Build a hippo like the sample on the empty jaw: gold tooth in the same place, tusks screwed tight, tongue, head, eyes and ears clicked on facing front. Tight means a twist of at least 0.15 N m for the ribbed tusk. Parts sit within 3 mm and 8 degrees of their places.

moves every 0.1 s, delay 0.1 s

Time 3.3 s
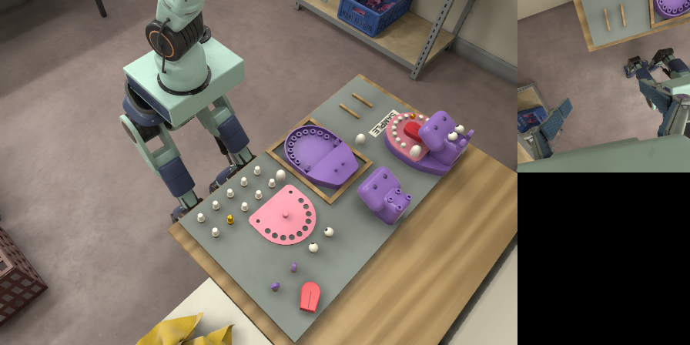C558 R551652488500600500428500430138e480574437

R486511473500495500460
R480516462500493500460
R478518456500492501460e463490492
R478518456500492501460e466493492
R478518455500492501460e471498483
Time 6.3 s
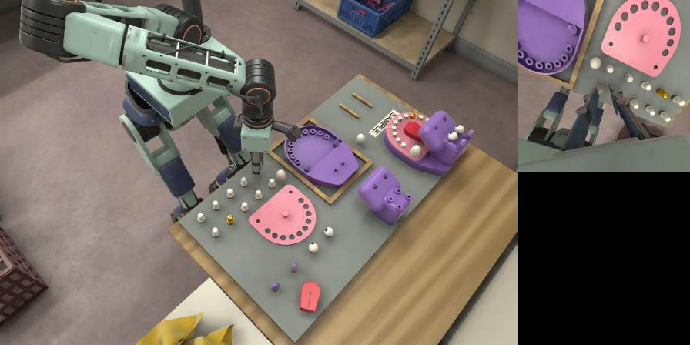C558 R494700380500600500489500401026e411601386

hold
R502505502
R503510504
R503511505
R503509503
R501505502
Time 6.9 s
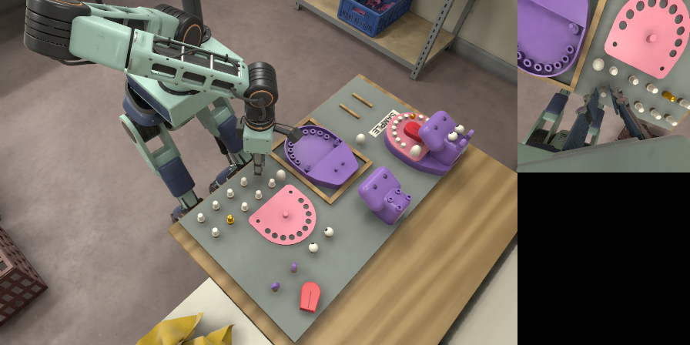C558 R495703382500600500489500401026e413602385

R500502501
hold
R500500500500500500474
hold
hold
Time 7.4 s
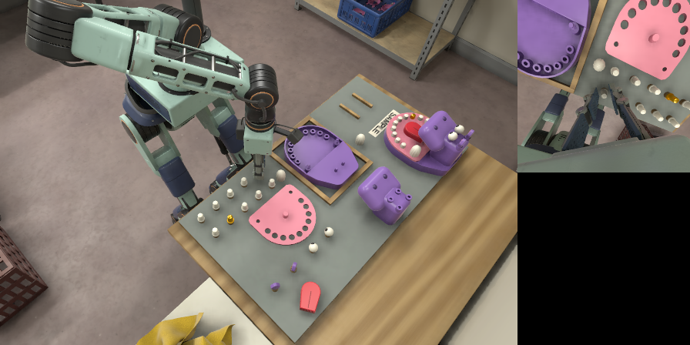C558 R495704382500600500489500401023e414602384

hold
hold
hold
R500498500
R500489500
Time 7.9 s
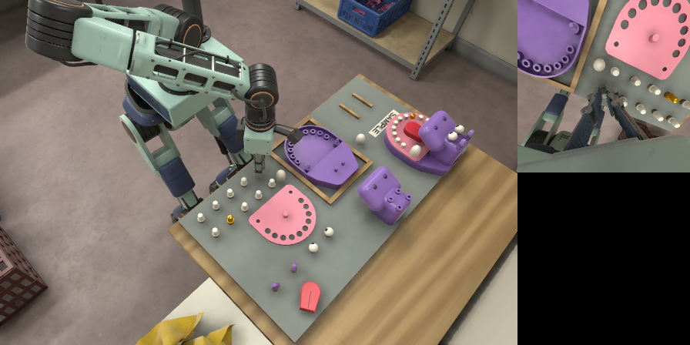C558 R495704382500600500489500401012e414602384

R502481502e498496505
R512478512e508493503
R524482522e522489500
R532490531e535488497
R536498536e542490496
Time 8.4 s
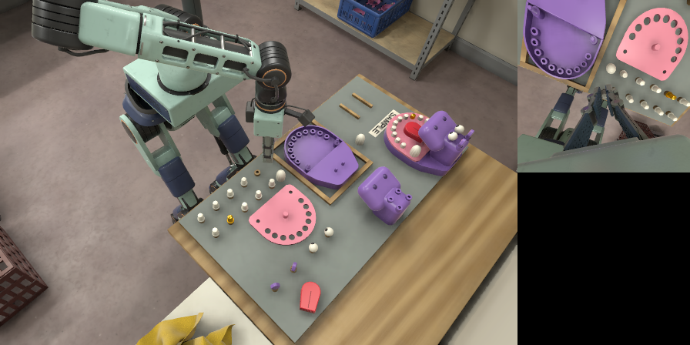C558 R502695388500600500489500401012e417598386

R538502538e546492497
R536503535e545495498
R530504529e538497499
R522505522e529499500
R512505512e516501500
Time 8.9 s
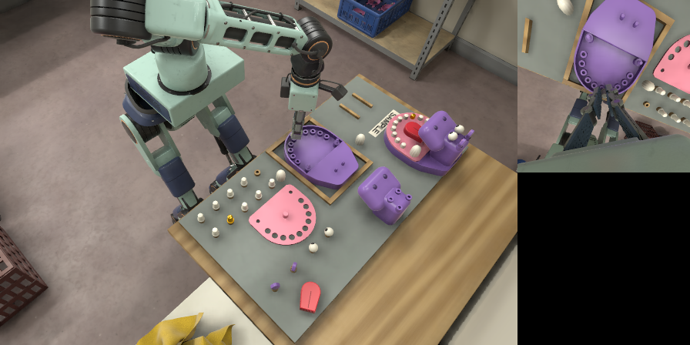C558 R521696406499600500489500401012e441594385

R504504503e505502499
hold
hold
R500500500
hold
hold
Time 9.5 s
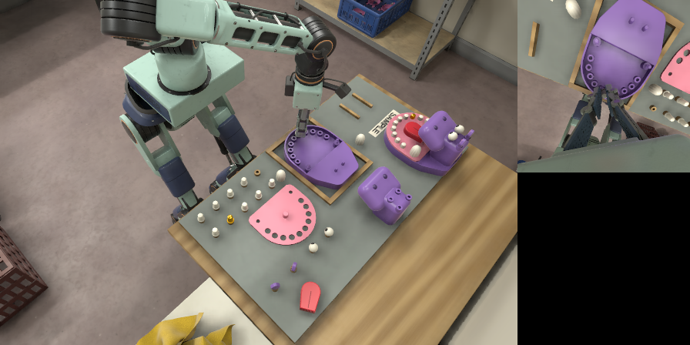C558 R523698408500600500489500401012e445594384

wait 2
R501501502
R502501503
R502502504
R502502505
R501503504
R500505502
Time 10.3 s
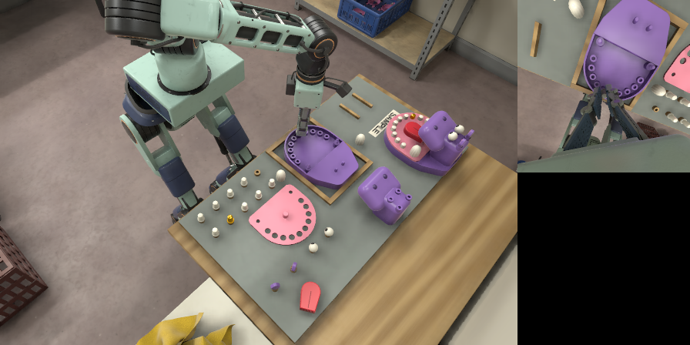C558 R523699410500600500489500401012e447594385

R500506500
R500506500
R500505500
hold
hold
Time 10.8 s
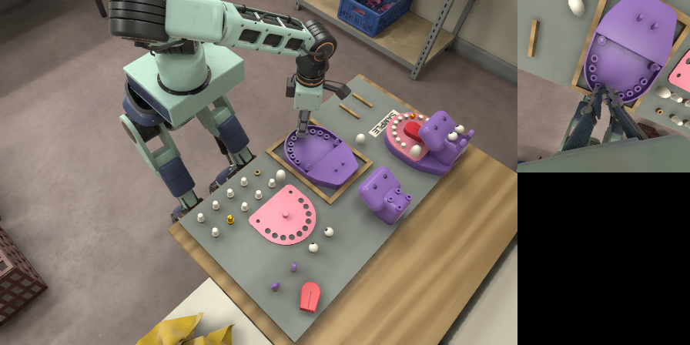C558 R523701410500600500489500401012e448594384

R500502500500500500511
hold
hold
hold
R500499499500500500503
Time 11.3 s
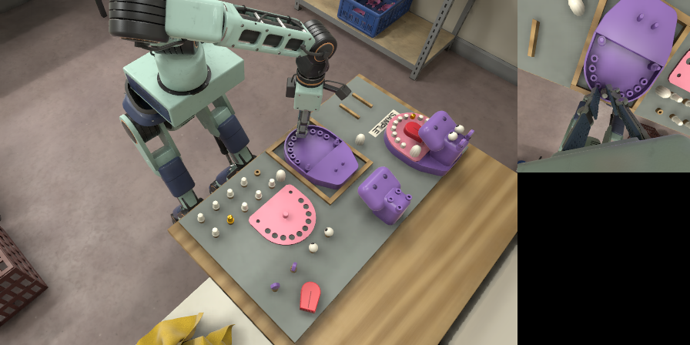C558 R523701411500600500489500401022e448595384

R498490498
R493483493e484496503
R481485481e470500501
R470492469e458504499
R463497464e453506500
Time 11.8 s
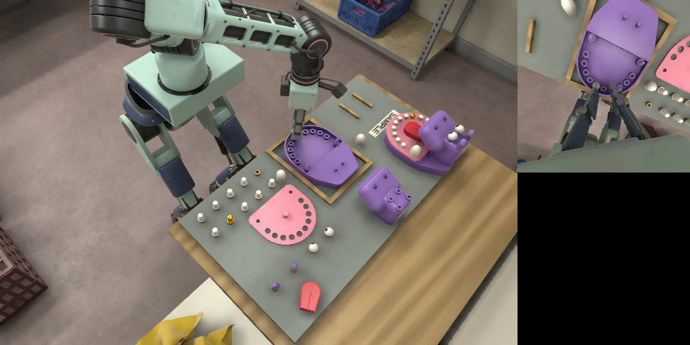C558 R518696405500600500489500401026e441594385

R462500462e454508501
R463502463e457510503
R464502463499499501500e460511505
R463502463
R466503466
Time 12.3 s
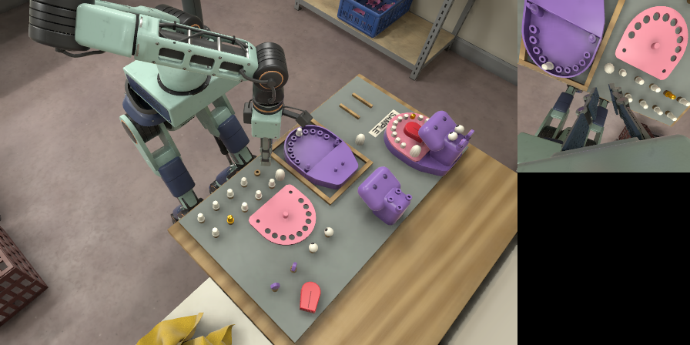C558 R497696385500600500490500401026e416599386

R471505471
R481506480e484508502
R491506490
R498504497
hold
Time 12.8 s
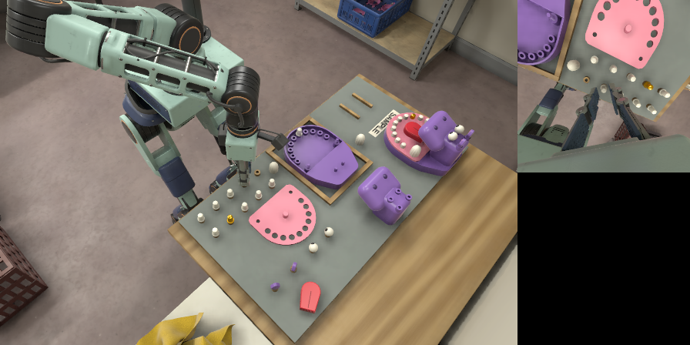C558 R486698374500600500490500401026e403604389

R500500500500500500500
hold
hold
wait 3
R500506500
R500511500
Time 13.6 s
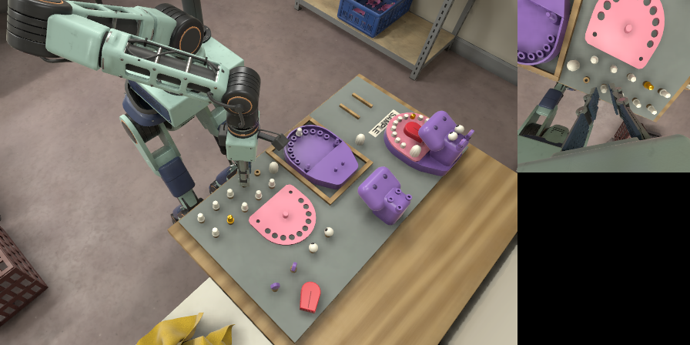C558 R486698374500600500490500401026e404603389

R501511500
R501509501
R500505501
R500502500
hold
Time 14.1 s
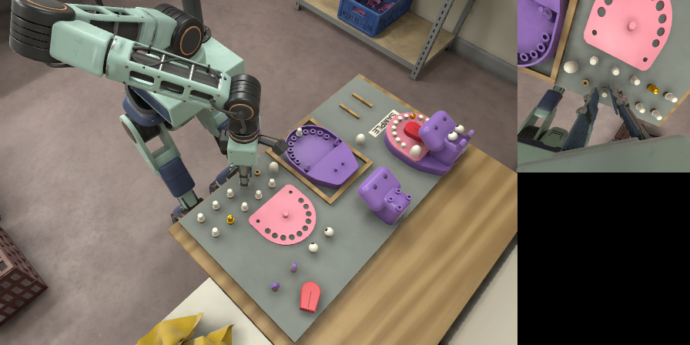C558 R487703374500600500490500401026e405605387

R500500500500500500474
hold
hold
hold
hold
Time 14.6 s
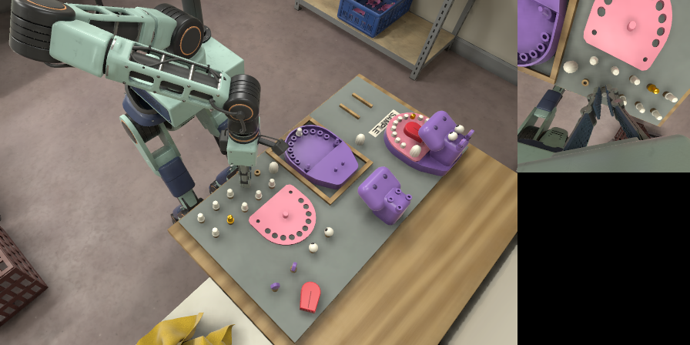C558 R486703374500600500490500401012e405605387

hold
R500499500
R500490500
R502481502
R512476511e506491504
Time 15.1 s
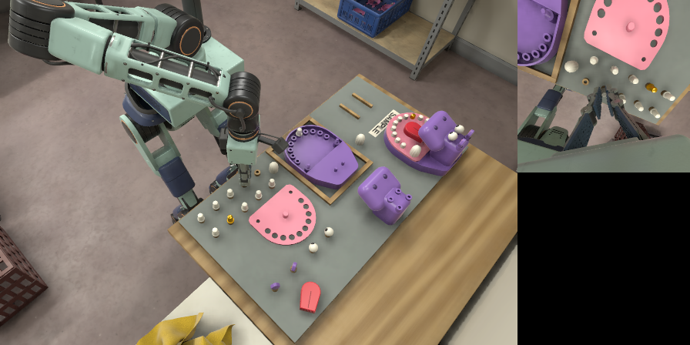C558 R486700374500600500490500401012e404604388

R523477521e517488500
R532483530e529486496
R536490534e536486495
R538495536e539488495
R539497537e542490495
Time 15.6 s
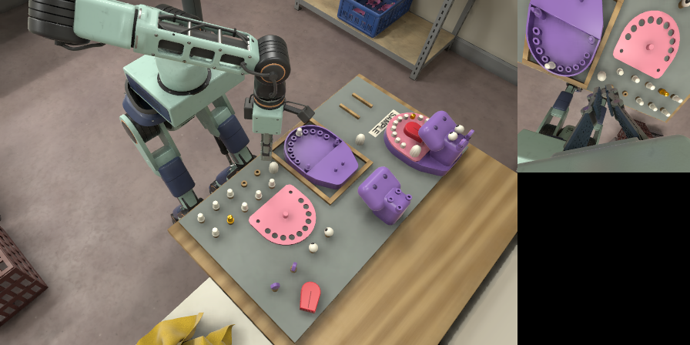C558 R501691388499600499490499401012e416597388

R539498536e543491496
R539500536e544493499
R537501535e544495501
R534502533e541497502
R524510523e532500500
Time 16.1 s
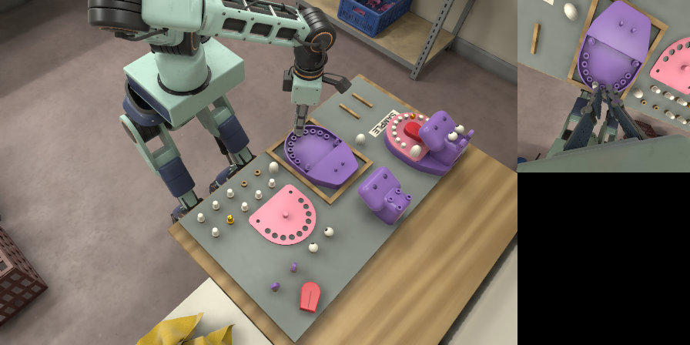C558 R522691407499600500490500401012e440592387

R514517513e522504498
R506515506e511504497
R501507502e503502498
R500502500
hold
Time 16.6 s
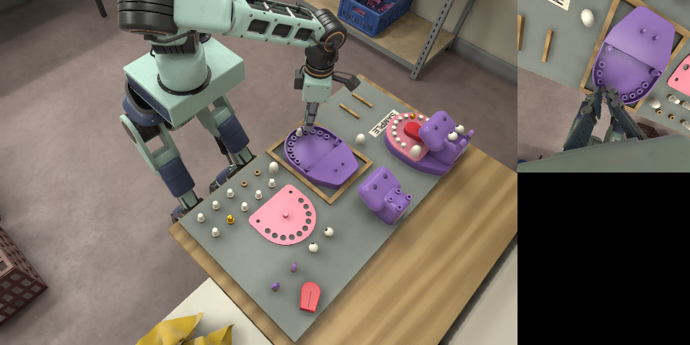C558 R528697412500600500490500401012e452593386

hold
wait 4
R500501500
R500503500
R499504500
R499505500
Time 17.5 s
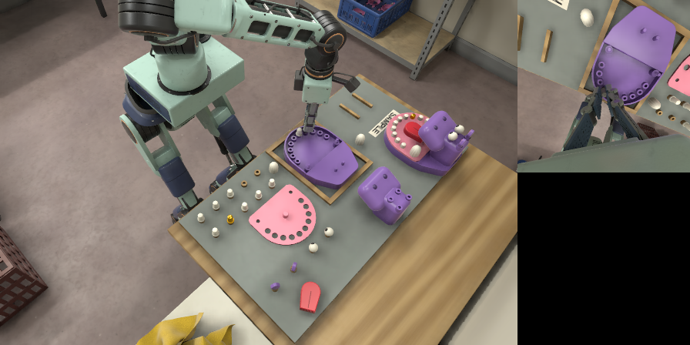C558 R528698412500600500490500401012e452593386

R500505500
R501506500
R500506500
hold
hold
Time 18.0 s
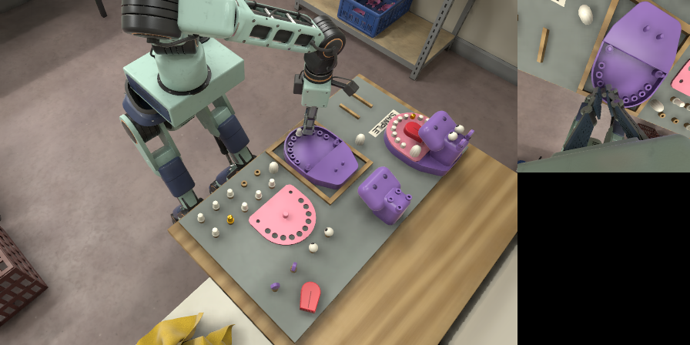C558 R528700412500600500490500401012e453594385

hold
R500501500500500500511
hold
hold
hold
R499496499500500500503
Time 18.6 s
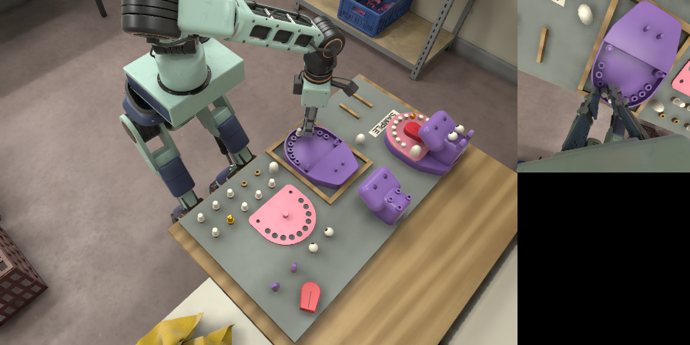C558 R528701412500600500490500401023e453594385

R497487496
R490483486500502500500
R479488471500505500500e467499499
R470496460500507500500e459503497
R467500456500507500500e458505499
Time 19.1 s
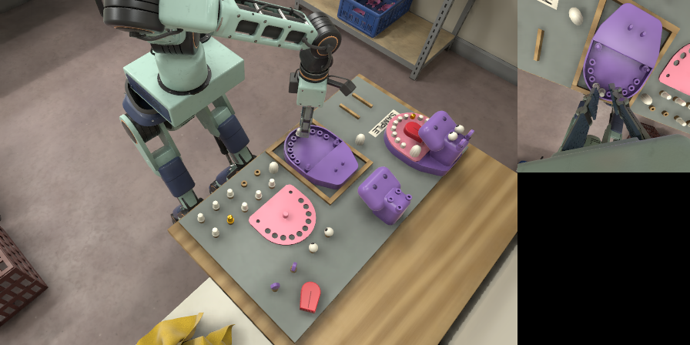C558 R523695406500600500486500401026e444592386

R467500456500506501500e460505501
R466501455500507501500e463506502
R467501456499507500500e466506503
R467501456499507500500e469507504
R466501454499507501500e472508504
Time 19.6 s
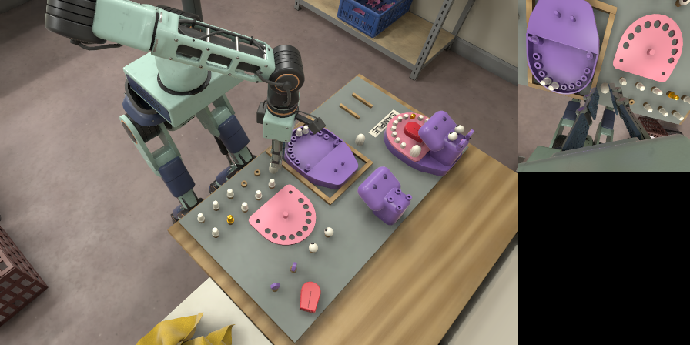C558 R505695382501600500474501403026e422596387

R468502456500507501500e476508504
R467502455499507501500e478508503
R467502455499507501500e481508502
R470502460499506500500e484508502
R475504467499505500500e488508500
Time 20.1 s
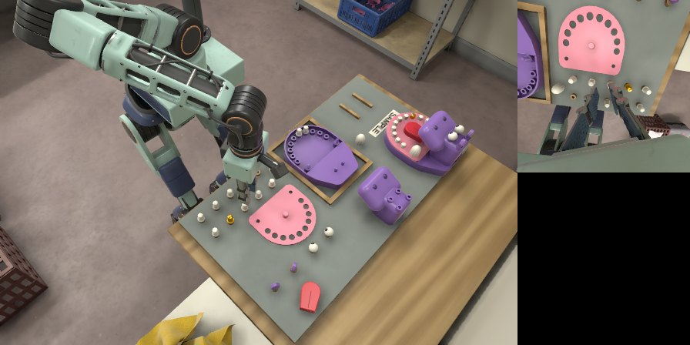C558 R486696358500600500461500408026e408601388

R483504477499504500500
R493505489
R499504498
R501502500
hold
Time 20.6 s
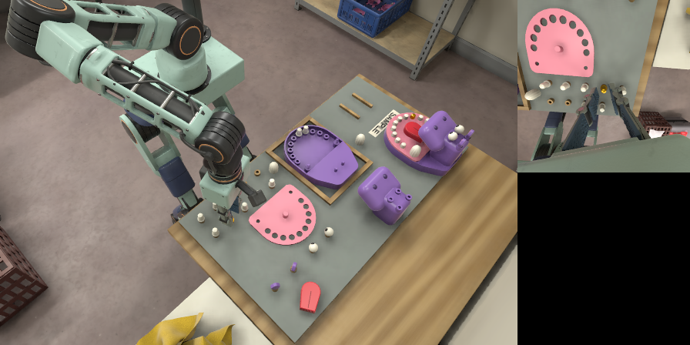C558 R478698348501600500456500410026e404604388

hold
hold
hold
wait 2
R500505501
R499510501
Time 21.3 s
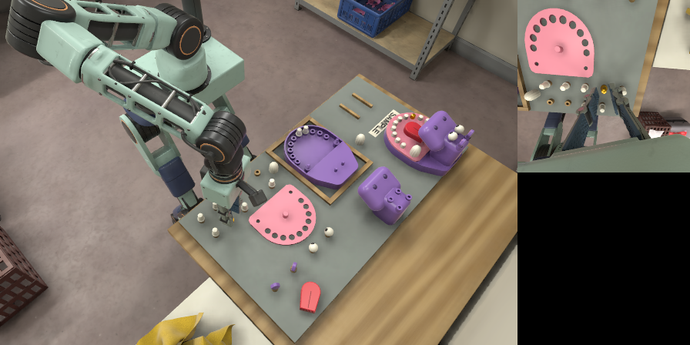C558 R478699348500600500456500410026e404604388

R499511501
R499509501
hold
R500502500
hold
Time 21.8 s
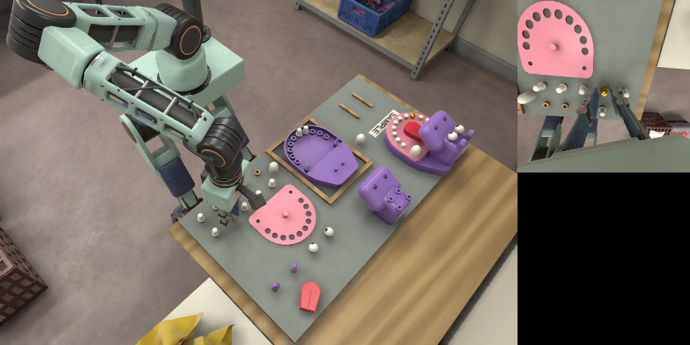C558 R478703348500600500456500410026e405605387

R500500500500500501474
hold
R500500500500500500500
hold
hold
hold
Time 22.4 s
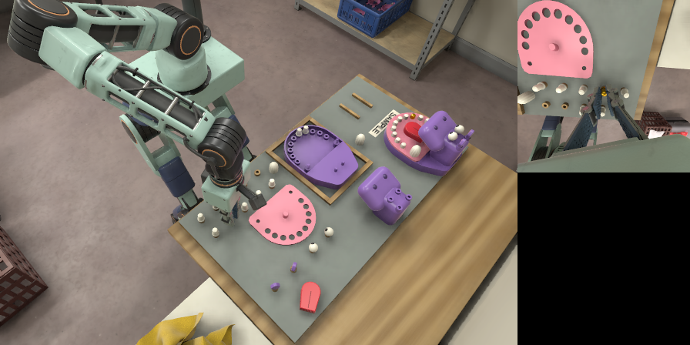C558 R478703348500600500456500410012e405605387

R500494500
R501484500
R507477508e501492506
R517477521
R526484533
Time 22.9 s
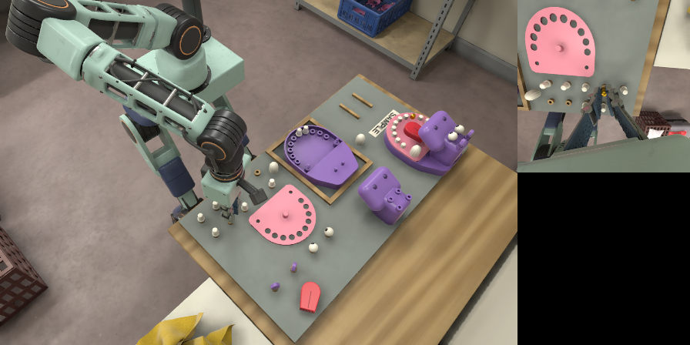C558 R479697349500600500456500410012e405602389

R533491539e520486502
R535495542e523489499
R535496542e525489499
R535496543e527489499
R536497543e530490499
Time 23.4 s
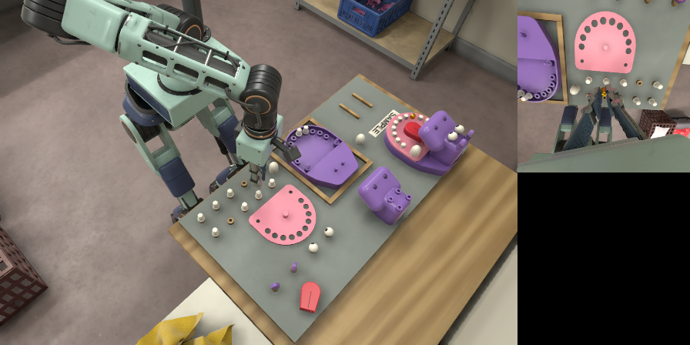C558 R496692369499600499456499410012e416594390

R535498542e531491499
R535499542e533492500
R536499542e536493501
R535499542e537494502
R534500541e538496502
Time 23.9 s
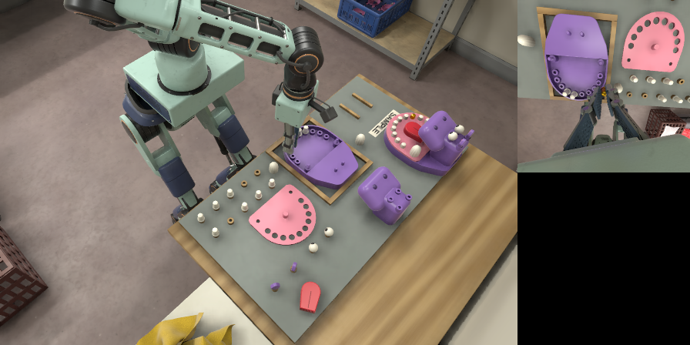C558 R516691393499600499456499410012e435589390

R533501540e538497503
R527506533
R518514522
R510516511
R504511504
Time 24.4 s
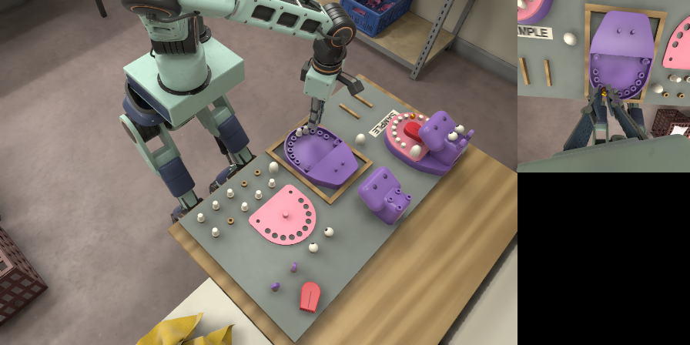C558 R532694411499600499456499410012e455588392

R500505500
hold
hold
hold
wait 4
R500501500
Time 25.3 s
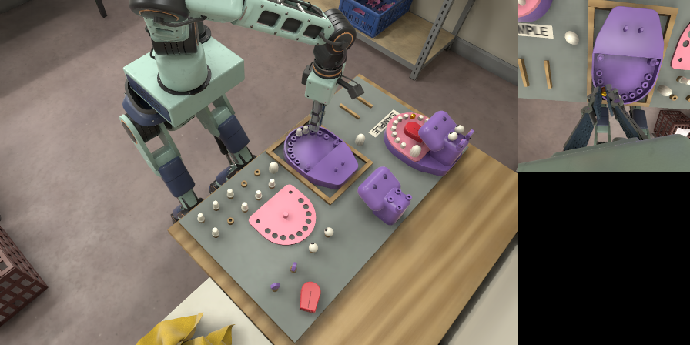C558 R533697412500600500456500410012e456589391

R500502501
R500504501
R500505500
R500506500
R500506501
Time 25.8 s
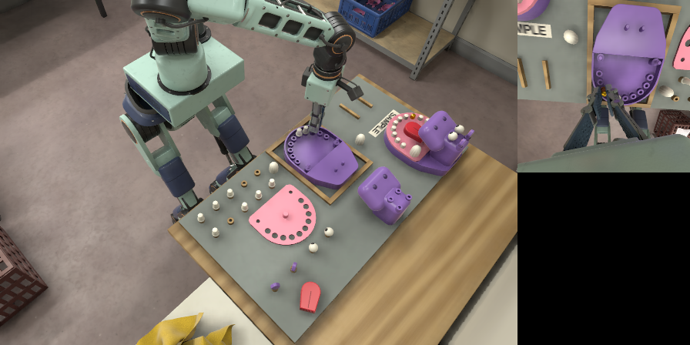C558 R533699412500600500456500410012e457589391

R500506500
hold
R500500500
hold
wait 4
R500500499500500500511
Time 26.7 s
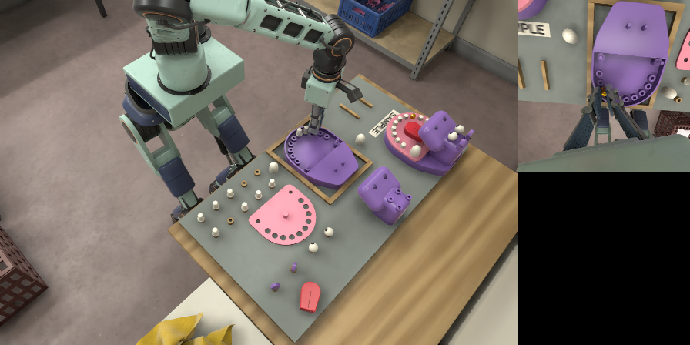C558 R533700412500600500456500410012e458590391

hold
hold
R499500500
R499499500500500500503
R499493499
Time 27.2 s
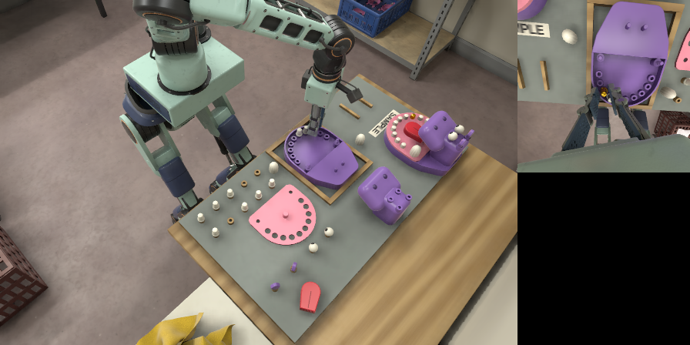C558 R532700412500600500456500410023e458590391

R497485496
R488486484500503500500
R478492470500506500500e469497499
R471498462501508500500e464500497
R469500460500508500500e465500499
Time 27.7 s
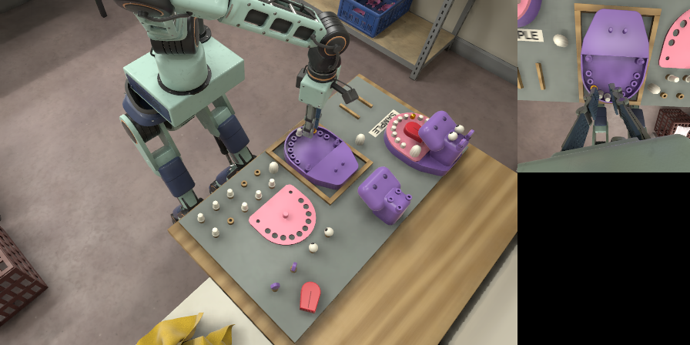C558 R527695405500600500452500412026e449587392

R469501460500508501500e468501500
R469501459500509501500e470502501
R469502459500509500500e471503501
R470502460499508500500e474504501
R470502461499508501500e477504501
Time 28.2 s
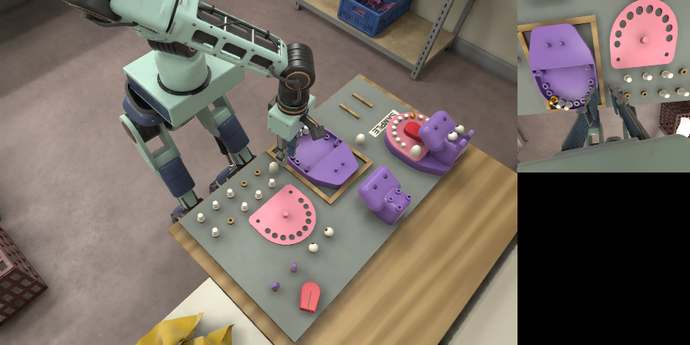C558 R510695383501600501439501421026e431588392

R471503462499508501500e480505501
R475505468500507501500
R481506475500505500500
R490506486
R496504495
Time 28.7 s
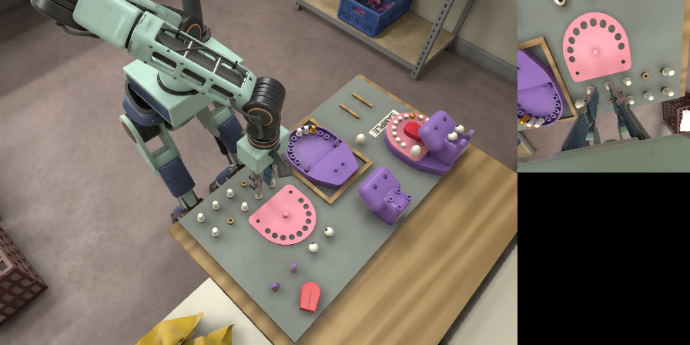C558 R496697365500600501429501430026e420592391

R500502500499500501500
hold
hold
hold
hold
hold
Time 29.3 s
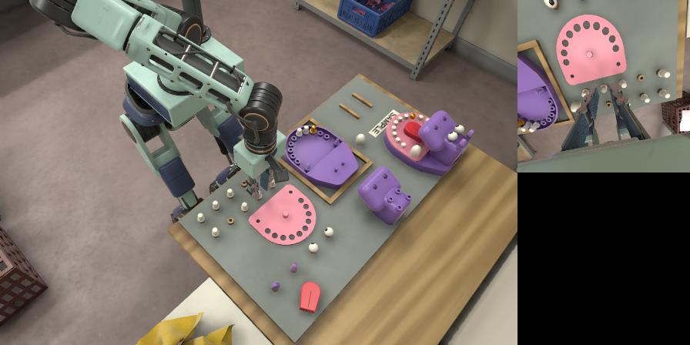C558 R495698364500600500429500430026e420592391

hold
R500505500
R500511499
R501512499
R501509500
R500505500
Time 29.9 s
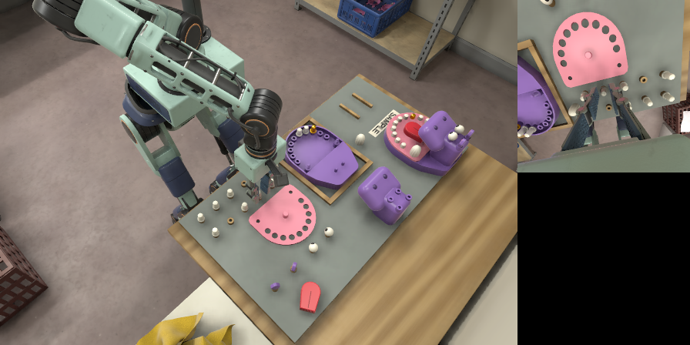C558 R495702364500600500429500430026e421593390

R500502500
hold
R500500500500500500474
hold
hold
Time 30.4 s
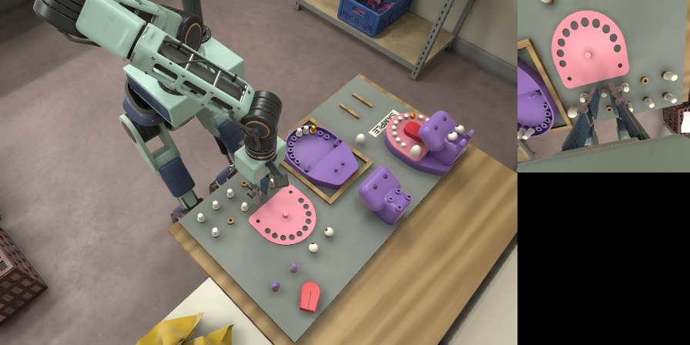C558 R495703364500600500429500430018e421593389

hold
hold
hold
R500498500
R500491500e496499502
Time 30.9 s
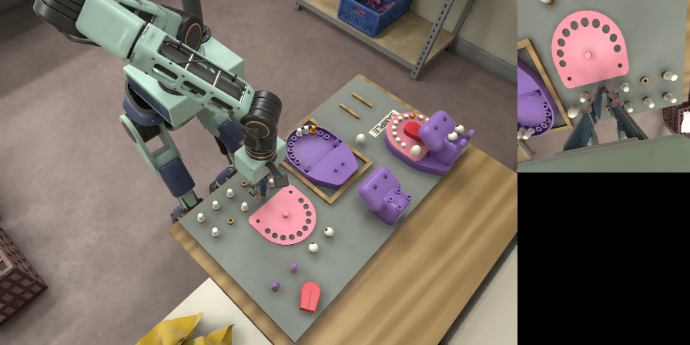C558 R495703364500600500429500430012e421593389

R502482502
R509477510
R518476520
R526482529e516489507
R531489536e522491503
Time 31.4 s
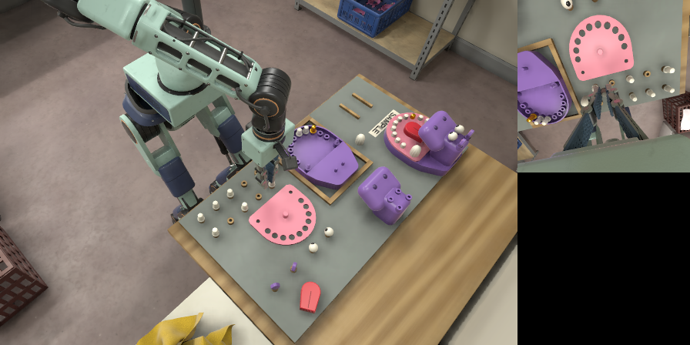C558 R500693369500600500428499430012e423589393

R534495538e526493502
R534497538e528494502
R534499538e529495501
R533500537e531496501
R533500537e532498501
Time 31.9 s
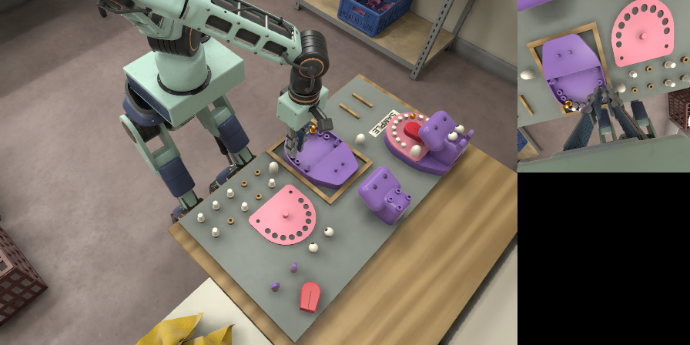C558 R519691390499600499429499430012e438585395

R534500538e533499502
R531500535e531501503
R527503531e529502502
R519511522e523505499
R511518512e517506496
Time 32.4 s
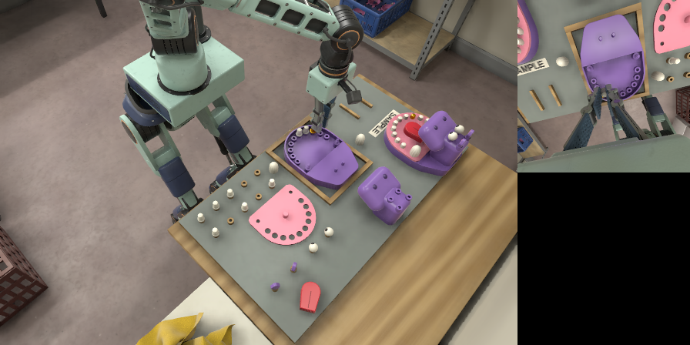C558 R535692408499600500429499430012e456585396

R504514505e508505496
R501506501
hold
hold
R500500500
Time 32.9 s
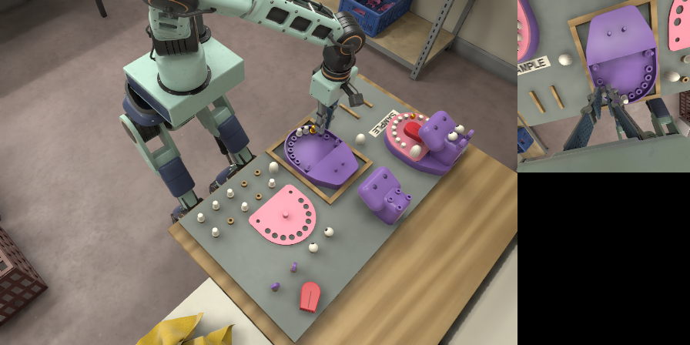C558 R537697410500600500429500430012e461587395

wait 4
R501501500
R501503501
R501504501
R500505501
R500506501
R500506500
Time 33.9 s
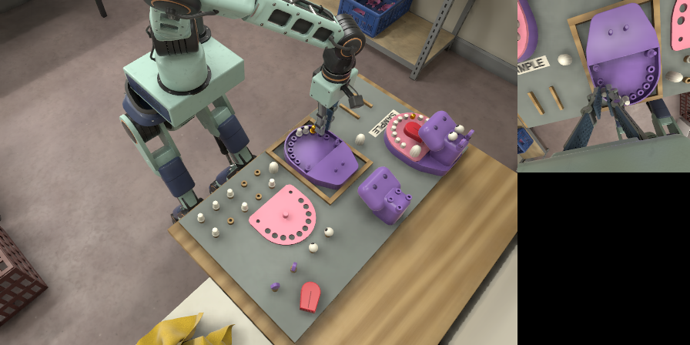C558 R537699411500600500429500430012e462587394

R500505500
R500503500
hold
hold
R500501500500500500511
hold
